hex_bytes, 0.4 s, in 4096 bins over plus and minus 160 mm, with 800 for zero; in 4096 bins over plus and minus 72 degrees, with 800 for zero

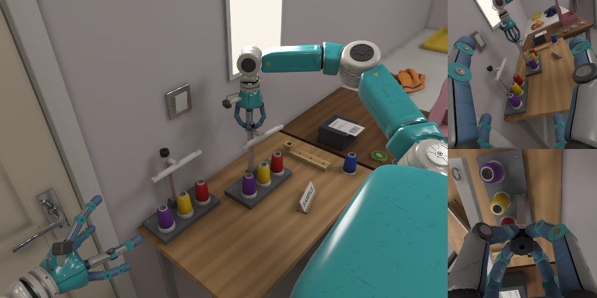R 49 591 960, -2 100 1, 14 -1 99, 19, tips 0 -15 122, 14 0 122, 0 18 123, -19 0 122. L -235 497 443, 57 11 82, 79 -33 -51, 126, tips 0 73 123, 73 0 123, 0 -73 123, -73 0 123. Base. Camera 821, -3 58 82, 100 5 0

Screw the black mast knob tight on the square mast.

7FA8068017FA800BC0FA28007E981F812800828800800800800800800800800800800800800000800800800800800800800800800800800800800800800
